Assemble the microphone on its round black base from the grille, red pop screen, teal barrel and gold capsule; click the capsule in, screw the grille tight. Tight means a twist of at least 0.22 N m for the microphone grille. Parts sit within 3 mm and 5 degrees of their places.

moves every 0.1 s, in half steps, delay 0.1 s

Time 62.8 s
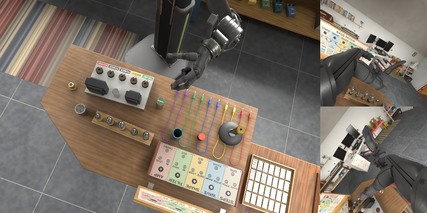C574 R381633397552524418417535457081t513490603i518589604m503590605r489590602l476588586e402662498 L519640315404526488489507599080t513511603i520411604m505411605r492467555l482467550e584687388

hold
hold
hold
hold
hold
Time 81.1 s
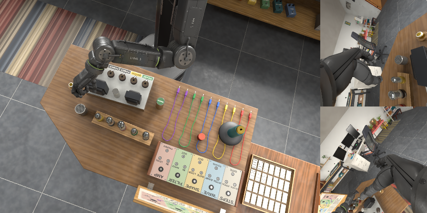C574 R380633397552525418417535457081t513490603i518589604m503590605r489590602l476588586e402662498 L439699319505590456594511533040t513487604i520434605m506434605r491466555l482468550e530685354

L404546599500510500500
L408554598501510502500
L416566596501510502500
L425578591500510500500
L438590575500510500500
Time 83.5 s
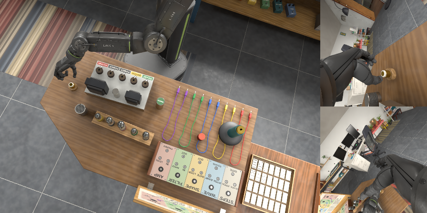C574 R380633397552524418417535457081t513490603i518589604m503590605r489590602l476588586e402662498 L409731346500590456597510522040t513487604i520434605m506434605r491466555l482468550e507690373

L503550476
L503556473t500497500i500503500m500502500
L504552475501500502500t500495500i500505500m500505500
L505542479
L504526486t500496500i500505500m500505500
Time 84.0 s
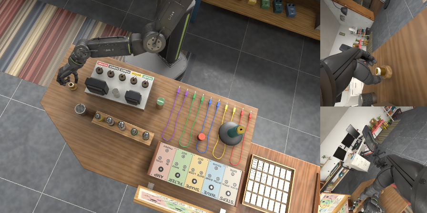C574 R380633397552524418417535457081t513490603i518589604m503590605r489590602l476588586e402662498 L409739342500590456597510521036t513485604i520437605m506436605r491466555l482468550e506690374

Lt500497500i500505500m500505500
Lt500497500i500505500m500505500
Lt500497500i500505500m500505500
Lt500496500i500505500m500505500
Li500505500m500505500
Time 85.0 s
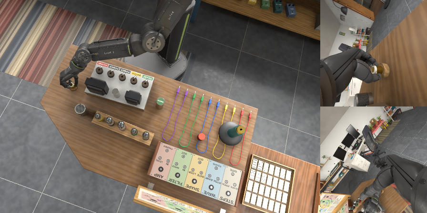C574 R380633397552524418417535457081t513490603i518589604m503590605r489590602l476588586e402662498 L409743340499590456597511521019t513479605i520447606m505448605r491466555l482468550e505689374

Lt501489497i499506498m500504498l501500498
L503488501i499507498m500505498r500500498l501500498
L502466499r500500498
L502434499r500500498l500500498
L504402498500498500500t501489497r500500498l500500498
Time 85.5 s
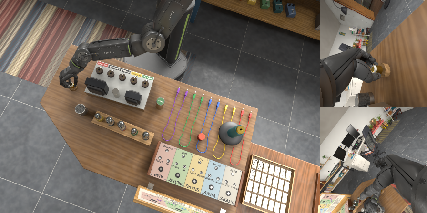C574 R380633397552524418417535457081t513490603i518589604m503590605r489590602l476588586e402662498 L409741340500590456597511521017t513478604i520447605m505448605r492466552l483468547e506689373

L513384491t501488497i499507498r500500498e514486463
L530378476500494500500t501486497i499508498r500500498l500499498e522484453
L551388460500494500500m500505498r500499498
L573402446502492499500
L591418437502492499500t502486496r500499499l500499499
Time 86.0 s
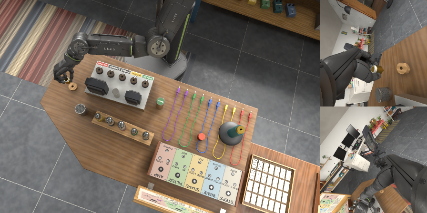C574 R380633397552524418417535457081t513490603i518589604m503590605r489590602l476588586e402662498 L413719337500590456597511523017t512477604i520447606m505448605r492466549l482467544e510688366

L604432432500492500500
L610444430499492498500
L615452430499492498500
L620460432501490497500i498509497r500499499l500499499
L623464433500490500500
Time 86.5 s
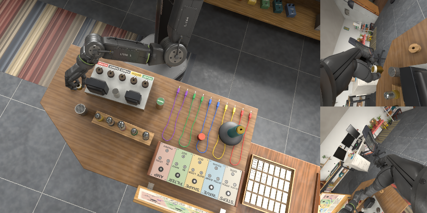C574 R380633397552524418417535457081t513490603i518589604m503590605r489590602l476588586e402662498 L432705324503590456595511528017t513477604i520447606m505448605r492465548l482466543e526686356

L624468434500490500500
L626472438500492500500
L627476440499492498500
L630478442501492497500
L631482444502492499500
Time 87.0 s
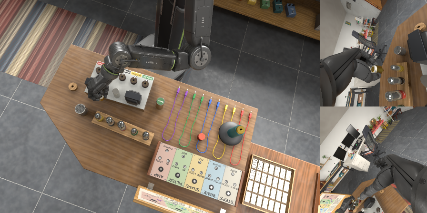C574 R380633397552524418417535457081t513490603i518589604m503590605r489590602l476588586e402662498 L457698311505590457593511534017t513477604i519447606m505448605r492464547l482465542e548681351

L632484446500492500500
L634486449500490500500
L636488453499490498500
L635488455501490497500
L634490458499492498500
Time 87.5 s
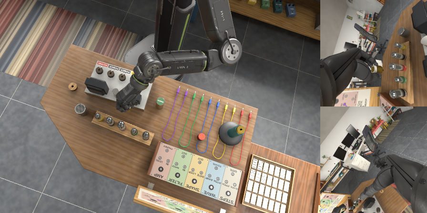C574 R380633397552524418417535457081t513490603i518589604m503590605r489590602l476588586e402662498 L484695301507590457591511539017t513477604i519447606m505448605r492464547l482465542e573670350

L634492461500492500500
L635494463500492500500e580466554
L636494464499492498500
L639498467499490498500
L642500468499490498500
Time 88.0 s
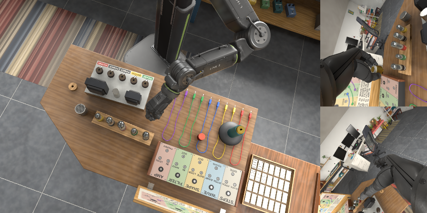C574 R380633397552524418417535457081t513490603i518589604m503590605r489590602l476588586e402662497 L511693293509590458589511544017t513477605i519447606m505448605r492464547l482465542e592659359

L644502471501490497500
L645504473501490497500
L644506476499490498500
L643508478499490498500
L645510482499490498500e514518554
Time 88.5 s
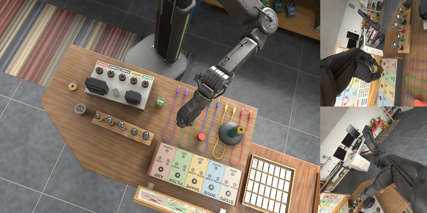C574 R380633397552524418417535457081t513490603i518589604m503590605r489590602l476588586e402662497 L539693287512590459587511549017t513477605i519447606m505448605r492464547l482465542e600660373

L644514485499490498500e508522548
L643516490500490500500
L642520493500490500500
L643522495500490500500
L640528498499492498500
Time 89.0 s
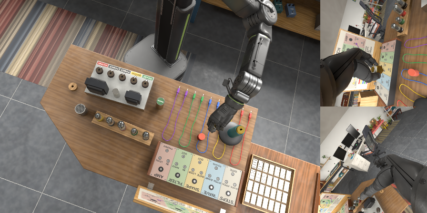C574 R380633397552525418417535457081t513490603i518589604m503590605r489590602l476588586e402662497 L567695283514590460584511554017t513477605i519447606m505448605r492464547l482465542e603663383

L638534502501492497500
L628542505501492497500
L611552507501492497500
L582558508499492498500
L549558507
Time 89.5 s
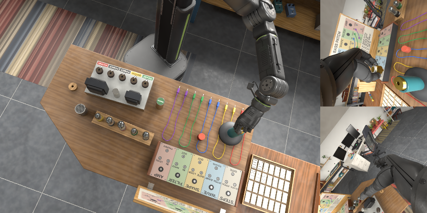C574 R380633397552525418417535457081t513490603i518589604m503590605r489590602l476588586e402662497 L594702283516591461581511558017t513477605i519447606m505448605r492464547l482465542e603664386

L523546505
L509528504
hold
hold
Lm500504499
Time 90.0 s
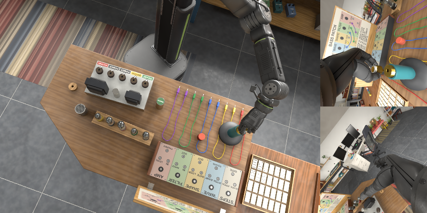C574 R380633396552525418417535457081t513490603i518589604m503590605r489590602l476588586e402662497 L600710284518590461579510560017t513477605i519447606m505448605r492464547l482465542e601667386

hold
hold
hold
L499500503
L498500505
hold
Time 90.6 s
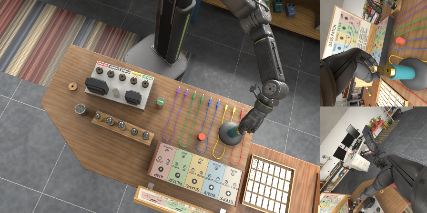C574 R380633397552525418417535457081t513490603i518589604m503590605r489590602l476588586e402662497 L600710284518590461579510560017t513477604i519447606m505448605r492464547l482465542e601667386

hold
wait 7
L501502502501500502500
L502504504504500503500
L503506505505500504500
L504508507
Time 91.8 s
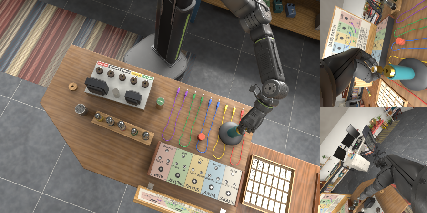C574 R380633397552525418417535457081t513490603i518589604m503590605r489590602l476588586e402662497 L600711284517591461579510560017t513477604i519447606m505448605r492464547l482465542e601667386

L504508507504500503500
L501510506
L500512504
L499516503
L501516502
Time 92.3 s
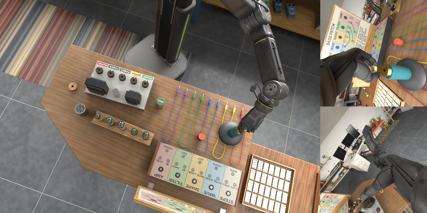C574 R380633397552525418417535457081t513490603i518589604m503590605r489590602l476588586e402662497 L601712285516592464579510560017t513477604i519447606m505448605r492464547l482465542e601668386

L501516502
L501514502
L501514502
L501512502
hold
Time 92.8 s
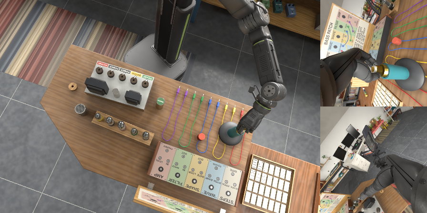C574 R380633397552525418417535457081t513490603i518589604m503590605r489590602l476588586e402662497 L601715285516592464579510560017t513477604i519447606m505448605r492464547l482465542e600669385

L501508502
L501502502
hold
hold
hold
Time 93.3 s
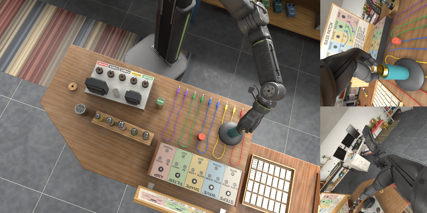C574 R380633397552525418417535457081t513490603i518589604m503590605r489590602l476588586e402662497 L601715285516592464579510560017t512477604i519447605m505448605r492464547l482465542e600669385

hold
L501502502
Lt502491498i500505499m500503499
L501500502t500498500i500501500m500501500
Lt500501500i500499500m500499500
L501498502t500501500i499499500m500498500
Lt500502500i499498500m500498500
L501496502t500502500i500497500m500497500
L501490502t500507500i500492500m500491500r500500501l500501502
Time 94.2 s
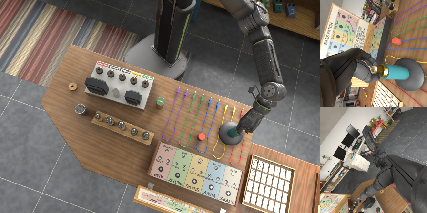C574 R380633397552525418417535457081t513490603i518589604m503590605r489590602l476588586e402662497 L601715285516592464579510560022t512480605i519445606m505446605r492464547l482465542e600669385

L501482502t501506500i501492500m500491500r500501503
L501470502503500501500t501493500i501507500m500505500r500502508l501502507
L501460502511500503500t501492500i501507500m500505500
L500460500518500508500t500492500i500508500m500506500
L502470499524500510500t500494500i500508500m500506500l500500502
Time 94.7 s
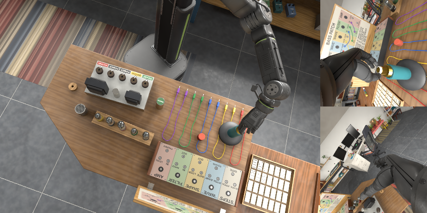C574 R380633397552525418417535457081t513490603i518589604m503590605r489590602l476588586e402662497 L601709285514594468579509561019t513477605i520446606m505444605r492466555l482467549e602665384

L504486498525500512500t500495500i500508500
L502494499526500511500t500495500i500508499m500506500
L502498499527500512500t500494500i499507499m500506500
L502498499527500512500t500494499m500506499
L502502499526500511500t500494500m500506500
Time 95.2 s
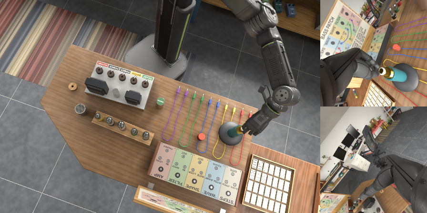C574 R380633397552525418417535457081t513490603i518589604m503590605r489590602l476588586e402662497 L601707285507598484579504562003t513470605i520456606m506453606r492466555l482467550e602661377

L502506499526500511500t500495500m500504500
L502512499524500510500m500501500
L502516499t500494498i499503499m499503498l500500499
L501520502t501492497i499505499m499505498r500500498l500500498
L501522502t501490496i499506498m499506498
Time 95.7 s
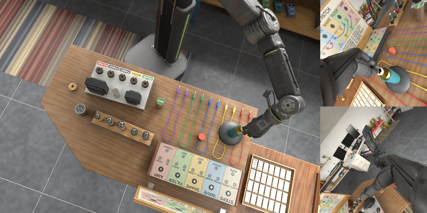C574 R380633396552525418417535457081t513490603i518589604m503590605r489590602l476588586e402662497 L601709285500600500578500562000t512465605i520458606m505457605r492466555l482467550e599657367

L501522502t501496499i500503499m500503499r500500497l501500498
L502524504l500500498
L501528502t501493497i499503498m500503498r500499498
Lt501491496l500499499
Lt502490496i499504498m500504498r500499498l500499499
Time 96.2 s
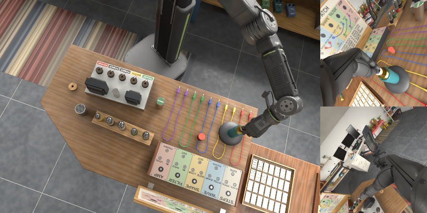C574 R380633398552524418417535457081t513490603i518589604m503590605r489590602l476588586e402662497 L600711285500600499579500562000t512465604i520460605m505459605r492466551l482467547e598657366

Lt502486495i498504498m500506497l500499498
Lr499500498
Lr499500498l500499498
L504524500t502488496m499505498
L504510500i500503499m499504498r500499499
L504492500503498501500t502489496i500502499
L498474501498498501500t502495498i501497500m500499499r500500501l500501501
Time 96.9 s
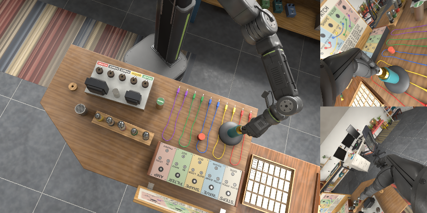C574 R380633398552524418417535457081t513490603i518589604m503590605r489590602l476588586e402662497 L600711285501600500579500562000t511464604i519461604m506459605r491465548l482465544e598657366

L489456501493498499500t501511501i502485502m500486501r500501504l500500502e524488530
L460456510486496496500t500524501i501475502m501478501r500501503l500501503
L425472516481496494500t500526501i500477500m500479501r500501505l501501505
L397500520476494493500i499482499m499484500
L384528518471494493500t500508499r500500503l501501502
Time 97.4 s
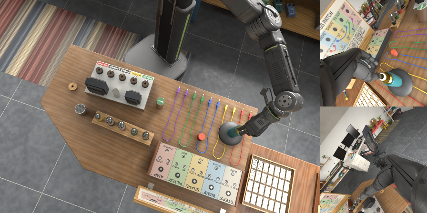C574 R380633397552525418417535457081t513490603i518589604m503590605r489590602l476588586e402662497 L596705285503600495577501564031t512483605i521439607m506439606r491466552l482466547e602657373

L383550516469494494500l500500501
L383564516469494494500r500500501l500500501
L390574515469496494500
L398582513471496493500
L417586507471496493500
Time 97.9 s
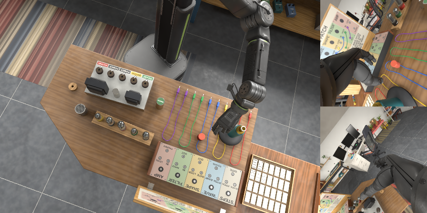C574 R380633396552525418417535457081t513490603i518589604m503590605r489590602l476588586e402662497 L573714287510597476574509566048t512491604i520430606m505431606r492466555l482467550e601667384

L437586502474496494500
L463576495480498497500
L484562491487498498500
L498540492
L502522495
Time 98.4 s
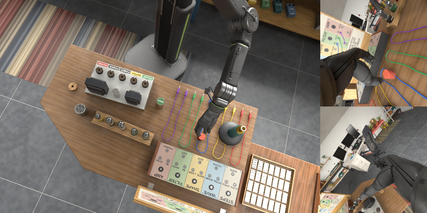C574 R380633397552525418417535457081t513490603i518589604m503590605r489590602l476588586e402662497 L561729287514591461573516566048t512491604i520430606m505431606r492466555l482467550e594677387

hold
hold
hold
L503518496
L505536488500502500500
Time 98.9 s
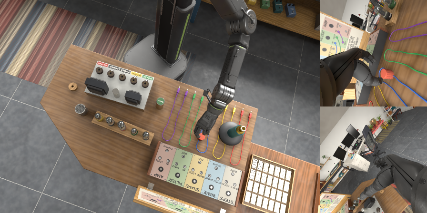C574 R380633397552525418417535457081t513490603i518589604m503590605r489590602l476588586e402662497 L562732286515591460573517566048t512491604i520430606m505431606r492466555l482467550e593678386

L507552480
L510560476499502498500t500497500i500502499m500503499
L511556478t500494500i500504499m500506499
L509544484i500505500m500505500
L507528492t500495500i500505500m500505500
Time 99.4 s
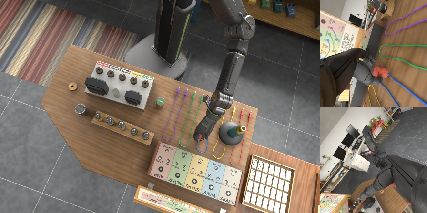C574 R380633396552525418417535457081t513490603i518589604m503590605r489590602l476588586e402662497 L563742282515591460574517565041t512488604i520433605m505435605r492466555l482467550e590678380

L505514497t500496500i500505500m500505500
Lt500496500i500505500m500505500
Lt500496500i500504500m500505500
Lt500496500i500505500m500505500
Lt500501500i500505500m501500500
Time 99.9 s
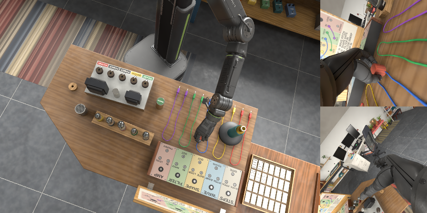C574 R380633397552525418417535457081t513490603i518589604m503590605r489590602l476588586e402662497 L563744281515590460574517565029t512483605i520440605m505441605r492466555l482467550e589679378

Lt500498500i500501500m500501500
Lt501492498i499501499m500503498r500500499l500500499
Lt502485497i499503499m500506498r500500497l500500498
Lt501488497m500505498l501500498
Lt501489498i500505499m500506499l501500498
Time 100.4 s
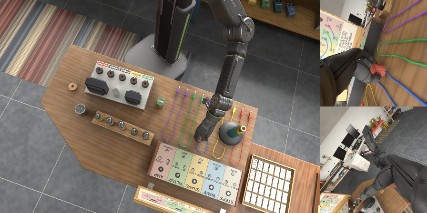C574 R380633397552525418417535457081t513490603i518589604m503590605r489590602l476588586e402662497 L564744281515590460574517565027t513481604i520441605m505442605r492466554l482467549e589679378

Li500506499r500500498l501500498
L501490502m500506498r500500498
L501468502i499506499r500500498l500500498
L503438501t501488498r500500498l500500498
L505410502501498502500t501487497r500500498
